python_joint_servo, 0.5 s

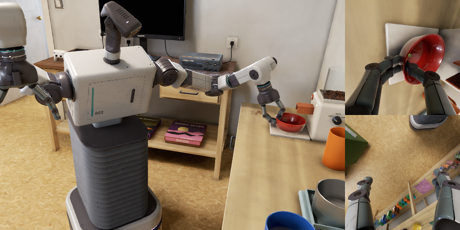R joints 11 130 27 90 -50 100 107, 544 -362 274, 0 0 -100, 0 100 0, 126, tips 0 -75 146, 12 74 147, -12 74 147. L joints 1 64 51 110 -125 102 37, 516 618 45, 32 31 -90, 64 63 44, 0, tips 0 8 144, 12 -8 145, -12 -8 145. Torso joints 77. Camera 1302 -375 594, -79 46 -42, 50 87 2
right.servo_j([0.193, 2.264, 0.474, 1.573, -0.881, 1.742, 1.874])
right.gripper.move(0.126)
right.move_thumb(0.000, -0.075, 0.146)
right.move_index(0.012, 0.074, 0.147)
right.move_middle(-0.012, 0.074, 0.147)
left.servo_j([0.017, 1.122, 0.881, 1.924, -2.176, 1.778, 0.652])
left.gripper.move(0.000)
left.move_thumb(0.000, 0.008, 0.144)
left.move_index(0.012, -0.008, 0.145)
left.move_middle(-0.012, -0.008, 0.145)
torso.move(0.077)

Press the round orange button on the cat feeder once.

left.servo_j([0.016, 1.121, 0.883, 1.926, -2.178, 1.778, 0.653])
left.gripper.move(0.051)
left.move_thumb(0.000, 0.053, 0.149)
left.move_index(0.012, -0.017, 0.147)
left.move_middle(-0.012, -0.017, 0.146)
